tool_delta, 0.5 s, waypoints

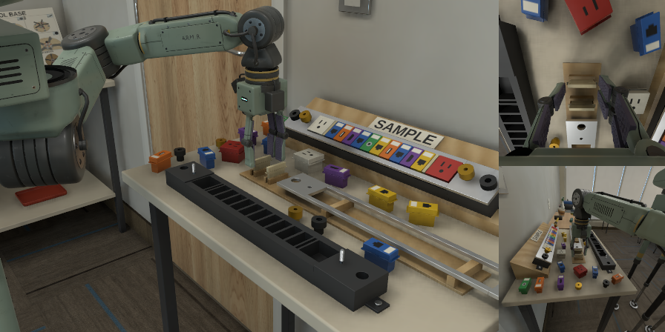R 19 389 948, 0 100 0, 79 0 61, 53. Base. Camera 438, -1 40 92, 100 2 0

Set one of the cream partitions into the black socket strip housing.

R500500501500500500480 B500500500
